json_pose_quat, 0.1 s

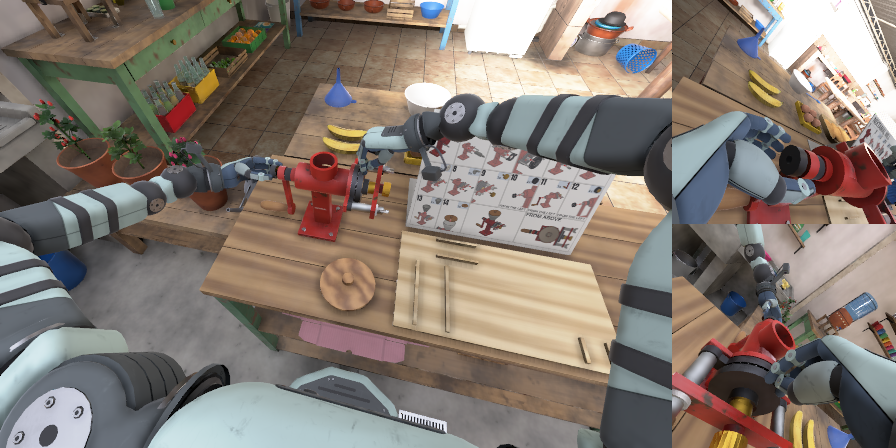R 544 49 221, 5 25 -97, 16 95 26, 0, tips 13 46 100, 22 40 103, 4 36 100, -8 34 51. L 538 266 170, 2 -100 -1, -94 -2 34, 48, tips 12 -9 104, 18 -70 105, 3 -69 105, -11 -68 102. Base. Camera 123 18 609, 56 13 -82, 23 -97 0
{"right": {"position": [0.544, 0.049, 0.221], "rotation": [0.013, 0.085, 0.988, 0.129], "gripper": 0.000, "thumb": [0.013, 0.046, 0.100], "index": [0.022, 0.040, 0.103], "middle": [0.004, 0.036, 0.100], "ring": [-0.008, 0.034, 0.051]}, "left": {"position": [0.538, 0.266, 0.170], "rotation": [0.572, 0.585, -0.403, 0.410], "gripper": 0.048, "thumb": [0.012, -0.009, 0.104], "index": [0.018, -0.070, 0.105], "middle": [0.003, -0.069, 0.105], "ring": [-0.011, -0.068, 0.102]}, "base": [0.000, 0.000, 0.000]}

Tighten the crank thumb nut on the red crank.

{"right": {"position": [0.543, 0.049, 0.213], "rotation": [0.011, 0.085, 0.988, 0.125], "thumb": [0.009, 0.041, 0.102], "index": [0.025, 0.043, 0.105], "middle": [0.003, 0.041, 0.103], "ring": [-0.008, 0.034, 0.052]}, "left": {"position": [0.539, 0.267, 0.169], "rotation": [0.571, 0.586, -0.402, 0.411], "gripper": 0.046, "thumb": [0.013, -0.010, 0.105], "index": [0.017, -0.069, 0.105], "middle": [0.004, -0.069, 0.105], "ring": [-0.011, -0.069, 0.102]}}
